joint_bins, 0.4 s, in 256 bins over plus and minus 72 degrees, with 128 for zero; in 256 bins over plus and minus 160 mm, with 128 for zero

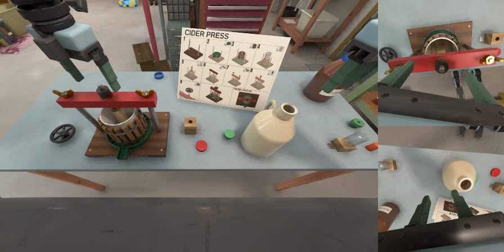R joints 147 64 -94 108 108 -105 28, 452 -347 1050, 0 0 -100, -30 95 0, 46. L joints -34 132 82 104 109 -96 -143, 489 242 1031, 1 0 -100, -33 -94 0, 110. Torso joints 360. Base. Head 0 56. Camera 201 0 1249, 56 0 -83, 0 -100 0

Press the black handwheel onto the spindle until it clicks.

128 128 128 128 128 128 128 107 139 117 125 120 131 117 136 254 128 128 128 128 128 128
